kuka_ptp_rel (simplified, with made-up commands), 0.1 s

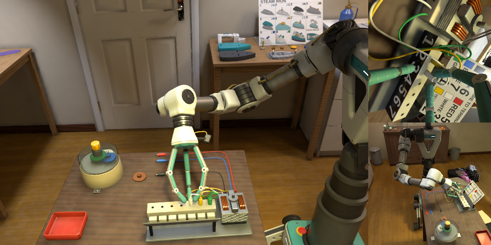R joints 53 12 -43 80 -102 81 131, 546 191 70, -10 73 -68, -4 68 73, 33, tips 0 -37 199, 13 7 199, -15 9 200. Torso joints 288. Camera 506 773 719, 6 -83 -56, -100 -5 -4

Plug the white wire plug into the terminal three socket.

PTP_REL {A1 0.26, A2 0.38, A3 0.26, A4 0.34, A5 0.38, A6 0.41, A7 0.19}
GRIP(28.6)
SET_thumb({thumb_x 0.0, thumb_y 3.8, thumb_z -0.3})
